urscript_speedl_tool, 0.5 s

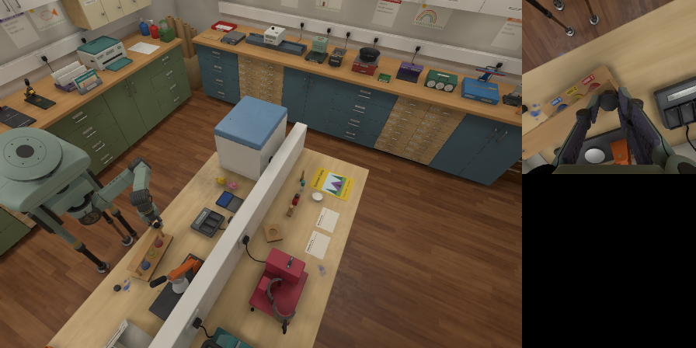R -539 1223 670, 0 100 0, 77 0 64, 29. Base. Camera 1384, 1 77 64, 100 -1 0

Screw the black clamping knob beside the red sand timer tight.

speedl(in_tool([0.000, -0.001, 0.001, 0.00, -0.01, -0.03]), a=5)
rq_move(162)
set_base([0.000, 0.000, 0.000])
